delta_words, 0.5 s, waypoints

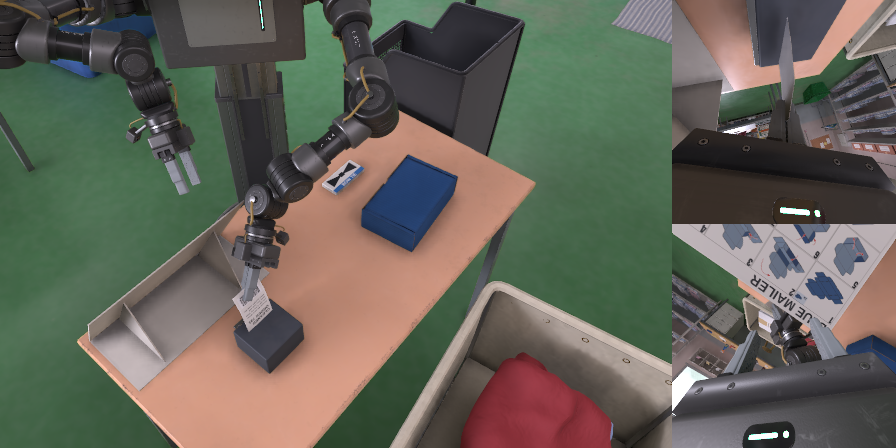R -322 906 828, 32 78 -54, 9 54 83, 70. L -203 1076 654, -22 64 -74, 69 -44 -58, 0. Base. Camera 1252, -1 78 62, 100 1 0

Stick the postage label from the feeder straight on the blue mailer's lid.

R right 0 L right 2 up 28 near 2 tipaway 0 close 1 B500500500
